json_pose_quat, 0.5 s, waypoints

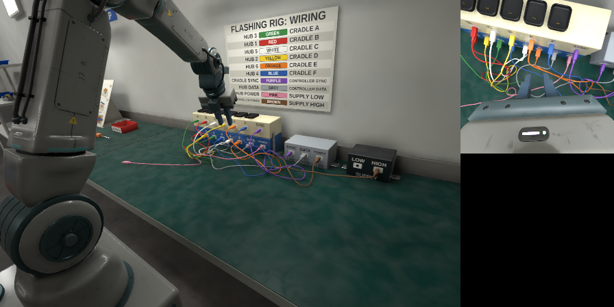R 622 134 150, 40 13 -91, 31 -95 0, 24. Base. Camera 22 -413 382, 68 61 -40, 64 -77 -9
{"arm": {"position": [0.622, 0.134, 0.150], "rotation": [0.035, -0.964, -0.155, -0.213], "gripper": 0.024}, "base": [0.000, 0.000, 0.000]}

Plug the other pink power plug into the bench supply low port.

{"arm": {"position": [0.553, 0.241, 0.128], "rotation": [0.089, -0.884, -0.415, -0.196]}}
